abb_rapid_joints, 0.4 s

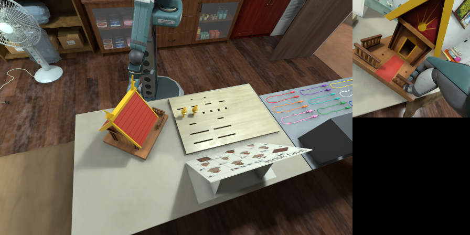R joints 101 59 84 1 10, -47 -661 868, 10 -2 -99, -33 -95 -1, 4, tips 15 33 124, 16 60 126, 7 45 63. Torso joints 706. Base. Camera 155 -1214 1588, 3 55 -84, 99 7 8
MoveAbsJ [101.0,58.6,84.1,0.6,10.1], vmax, fine, tool0;
g_MoveTo 4.2;
Set_thumb [15.0,33.2,124.3];
Set_index [15.9,60.0,125.7];
Set_middle [6.6,44.6,62.8];
Set_torso [706.3];
Set_base [0.0,0.0,0.0];

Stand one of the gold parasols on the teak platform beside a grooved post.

MoveAbsJ [100.8,57.8,84.6,0.8,10.5], vmax, fine, tool0;
g_MoveTo 11.3;
Set_thumb [15.0,28.2,124.3];
Set_index [15.0,66.8,124.8];
Set_middle [6.6,41.6,71.7];
Set_base [-0.1,0.0,0.0];
